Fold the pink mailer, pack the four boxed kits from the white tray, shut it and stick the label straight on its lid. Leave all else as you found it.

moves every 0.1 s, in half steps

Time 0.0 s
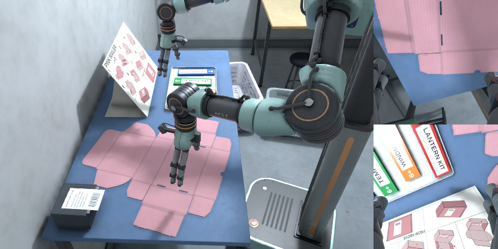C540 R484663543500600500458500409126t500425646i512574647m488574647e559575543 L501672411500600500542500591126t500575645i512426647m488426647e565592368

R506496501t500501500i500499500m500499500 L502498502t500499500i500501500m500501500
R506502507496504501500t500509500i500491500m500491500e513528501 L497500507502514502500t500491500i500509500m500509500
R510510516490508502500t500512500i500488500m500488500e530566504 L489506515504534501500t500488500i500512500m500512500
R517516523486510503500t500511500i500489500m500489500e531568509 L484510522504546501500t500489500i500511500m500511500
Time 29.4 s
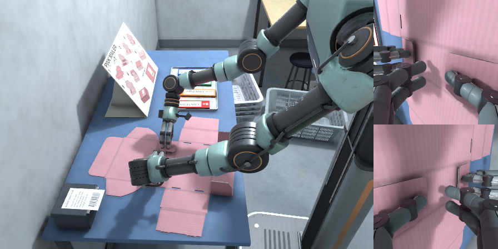C540 R481705465487569429488427432025t500478645i512520647m488521647e559630496 L476705439513569571487572432025t500522646i512479647m488479647e538630383

R503446495 L506448501
R509426502502500500500 L507426494498500500500
R522424516506500499500 L514424478492500502500
R532432532512500499500t500502500 L518430461488500503500t500498500
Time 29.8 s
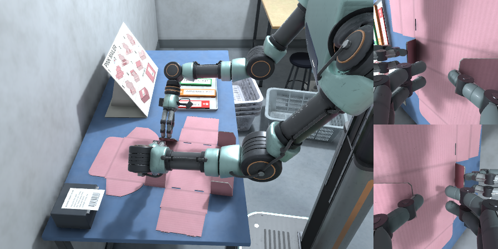C540 R484691467487571431487430430029t500475647i512520647m488521647e568636495 L478691436512572569487570429029t500525646i512479647m488479647e547636382

R542450550520500498500t500503499 L523450439480500502500t500497499
R551468564525500494500t500503499 L526468422474500504500t500497499
R560480575529500493500t500502499 L531482409470500505500t500498499
R562492576529500493500 L532494405470500505500
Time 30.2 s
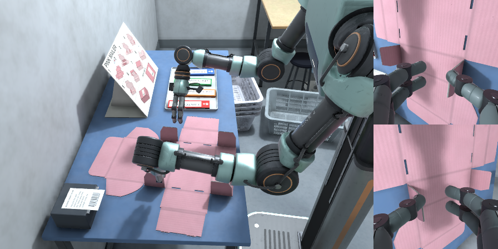C540 R495685482490584447485446417026t500478646i512520647m488521647e578641498 L483685418509584553485554417026t500522645i512479647m488479647e556640375

R563506580527500494500 L531504403474502504500t500499500
R559518579521498495500 L528516406478502503500
R557528579518498496500 L526528406480500502500
R554538576516500496500 L525538410484500502500
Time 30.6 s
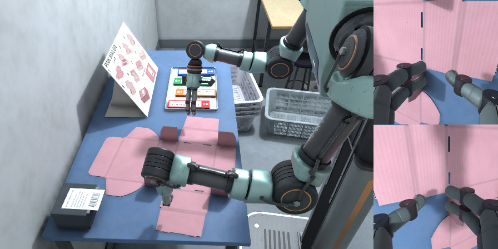C540 R507690500493592460484460410026t500478646i512520647m488521647e588643507 L489690397507592539484540410025t500522645i512479647m488479647e563642363

R551546572514500497500 L522546415486500503500
R548552567512500497500 L521552421488500503500
R539560553510500500500 L518560436490500502500
R529558538508500500500 L512558454492500502500
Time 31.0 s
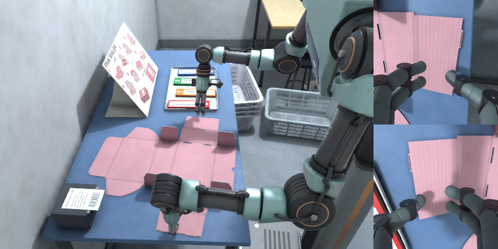C540 R517702513494595468483467407026t500478646i512520647m488521647e597642514 L493702381506595532483532407025t500522645i512479647m488479647e568642353

R517534519 L507534478
R505508505502500500500 L503508493
hold
L502498500
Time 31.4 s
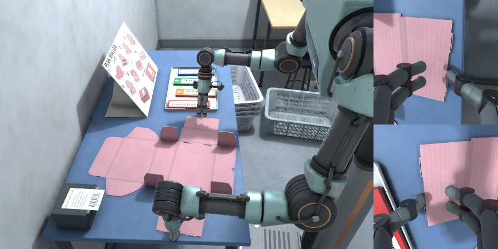C540 R518705515494595469483469407026t500478646i512520647m488521647e599642515 L493705380506595531483531407025t500522645i512479647m488479647e569642352

R502502498 L502502500
R502514498 L502514502
R502524498 L502524502
R502520498 L502520502
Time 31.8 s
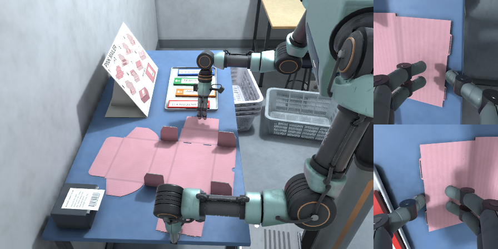C540 R518709514495595469483469407026t500478646i512520647m488521647e598643514 L493709380506595530483531406025t500522645i512479647m488479647e569642353

R502512498 L502512502
R500504492 L504504507
R501502485 L505502515
R498502482 L506502519
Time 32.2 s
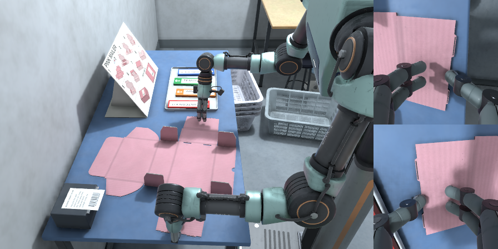C540 R517710512494595470483469406025t500478645i512520647m488521647e598643512 L494710382505595530483531406025t500521645i512479647m488479647e569642355

R498502482 L504500518
R498502484 L503502514
R501502487t500502500 L504502509
R502500489 L504498507
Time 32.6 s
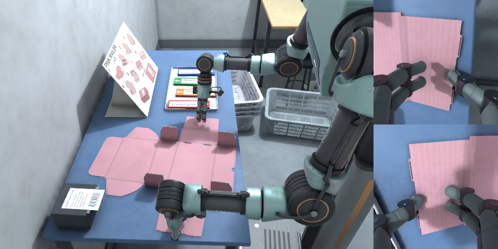C540 R517709511494595471483470406029t500475646i512520647m488521647e597643511 L494709383505595530483530406028t500525646i512479647m488479647e569643356

R501494494494500501500t500505500 L504494507504500499500t500496500
R501490496492500502500 L503490505508500498500
R503484495488500503500t500508499 L503484503512500497500t500493499
R503476495484500502500 L502476502516500496500t500492498
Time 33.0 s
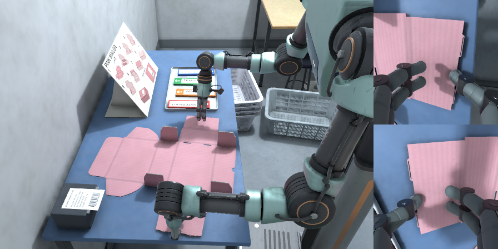C540 R517707511494594465483465408031t500473647i512520647m488521647e598643513 L494707383506594534483535408031t500527647i512479647m488479647e569643355

R503470493480500502500t500510498 L503470503518500498500t500490498
R500466490482500504500t500511497 L504464509518500498500t500489497
R498462484486500503500t500512497 L504462518516500496500t500488497
R496462474490500502500t500513496 L506462525t500487497
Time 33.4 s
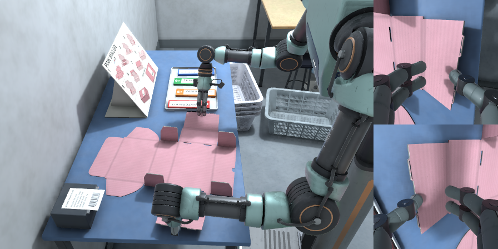C540 R517699510492590457484457411030t500474647i512520647m488521647e599642517 L494700384508590543484543411030t500527647i512479647m488479647e568641350

R497466468t500513496 L507464531t500486496
R496470462t500514496 L508470537t500486496
R496480462t500513496 L508480537t500486496
R495490468 L507490531t500489497
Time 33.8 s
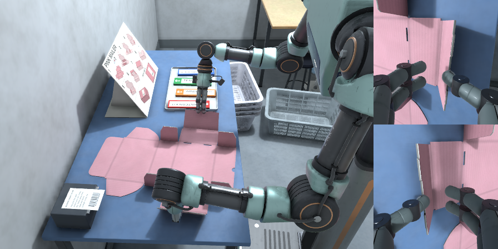C540 R516693504492590457484456412018t500486643i512520647m488521647e599642515 L495693390508590543484544412018t500515643i512479647m488479647e569642352

R498496482t500505499 L504496520t500494499
R503494503t500500501 L501494496t500500501
R507490523t500495503 L497488476t500505502
R510482535t500492503 L496482464t500508503
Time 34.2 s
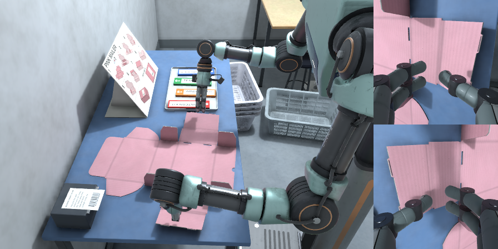C540 R516691506492589455484455412018t500486644i512520647m488521647e599642516 L495691388508589544484545412017t500514643i512479647m488479647e569641351

R509482533t500492502 L499482467t500508502
R506488519t500494501 L499488480t500506502
hold
hold
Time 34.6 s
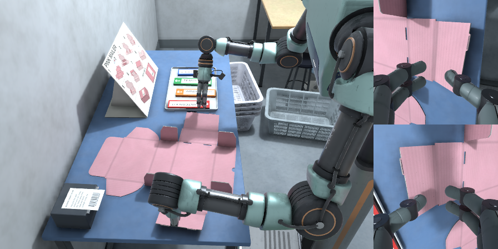C540 R517690509492589455484454412025t500479645i512520647m488521647e600640521 L494690384508589544484545412024t500521646i512479647m488479647e568640346

Lt500501500
hold
Lt500501500i500499500m500499500
R503504503498500500500 L508482525502480489500t500510500i500491500m500491500
R504512507496500501500 L514458560503452475500t500518500i500482500m500482500
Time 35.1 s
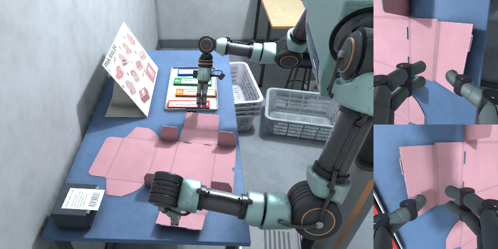C540 R517690510492589455484454413025t500479645i512520647m488521647e600640521 L495688386509589545491546412029t500523646i512478647m488478647e568640347

R505518511494500501500 L518452580500438465500t500517500
R505520511494500501500 L519458586502432463500
R504518509494500501500 L517474586502432463500
R504516509494500501500 L519490582504432462500i500498500
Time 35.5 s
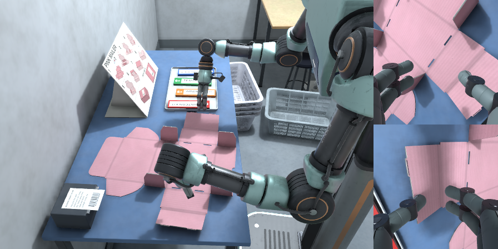C540 R517694512491587451484450415025t500478645i512520647m488521647e600640523 L498680405508586550546542421060t500540646i512462647m488462647e570644360

R502516508494500501500 L518508580504434462500
R502518510494500501500 L519522582504432462500m500499500
R504518507494500501500 L518540578502436465500
R504518507494500501500 L517556574501440467500
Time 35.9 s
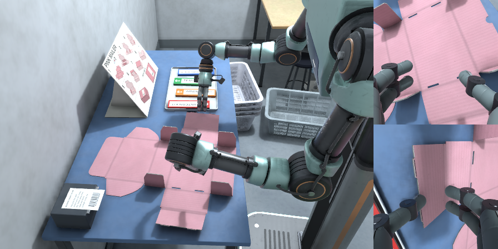C540 R518698514491584447485446417025t500478645i512520647m488521647e600639524 L502685422505583556586524456062t500540646i512462647m488461647e576646376

R503516505494500501500 L516570562502450471500
R503516503496500501500 L513576546501462479500
R502518502496500501500 L509576529501474487500
R502518502496500501500 L505572513501484494500
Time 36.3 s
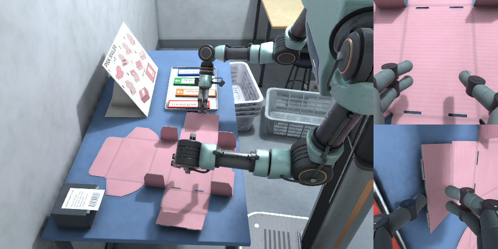C540 R518703515490582443485442420025t500478645i512520647m488521647e598639524 L504701434503582557598508484062t500540646i512461647m488461647e580646385

R503516503496500501500 L503560503
R503516503495500503500 L502548500500498500500
R499514494 L500530498
R497510478 L503516497
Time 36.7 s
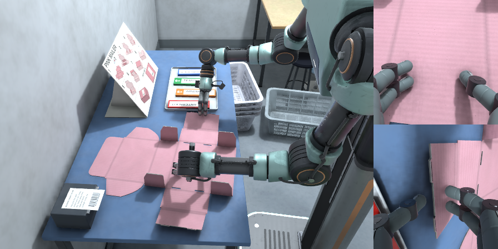C540 R518706515489580441486440422025t500478645i512520647m488521647e597638524 L504710435501581558599508487062t500541645i512461647m488462646e579645385

R494508464496500499500 Lt500499500
R492502463488500501500
R493490471484500504500 Lm500498501
R496478482488500503500
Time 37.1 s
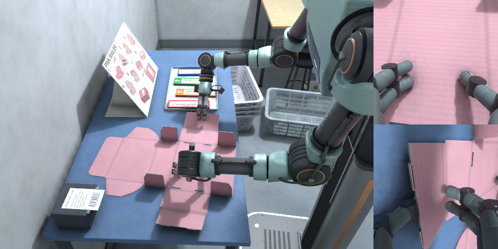C540 R517707508488575435487434426025t500478645i512520647m488521647e596640521 L503710435501581558599508487062t500541645i512461647m488463646e578645385

R498462482 Lt500498500
R496448474502500500500 Lm500497502
R493440461506500499500 Lm500496502
R491440451508500498500t500501500 Lt500497501
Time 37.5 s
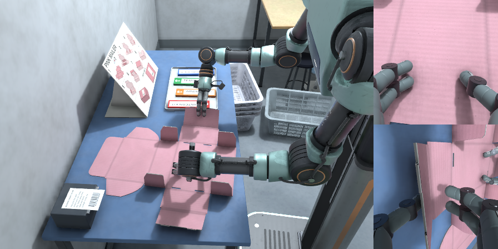C540 R516696503488575435487434426026t500477645i512520647m488521647e599640520 L504710435501581558599508487062t500541645i512461647m488462646e579645385

R488446445508500498500
R486452440506500499500
R488458437506500499500t500502500 Lm500496501
R487462435508500498500
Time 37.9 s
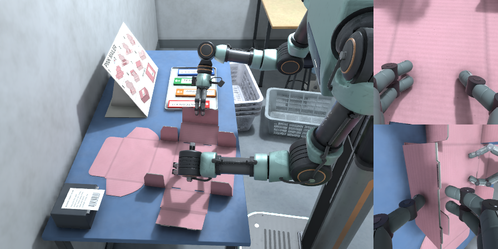C540 R514686491488579440486439422026t500477646i512520647m488521647e598643512 L504710435501581558599508487061t500540646i512461647m488462646e579645385

R487470433507500496500t500502500 Lm500496501
R485478436507500496500t500502500 Lm500495501
R488486447506500499500
R492492463 Lt500498500
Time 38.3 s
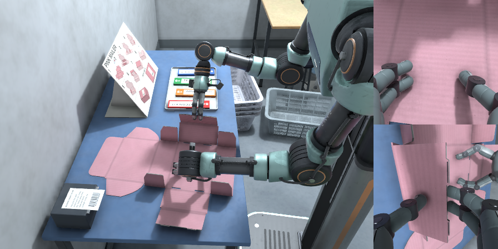C540 R512681478490582444485443419024t500479646i512520647m488521647e595645497 L504710435501581558599508487061t500540646i512461647m488462646e579645385

R495498479502500500500
hold
R499488504494498501500 Lt500498500
R502470516486498501500m500499500
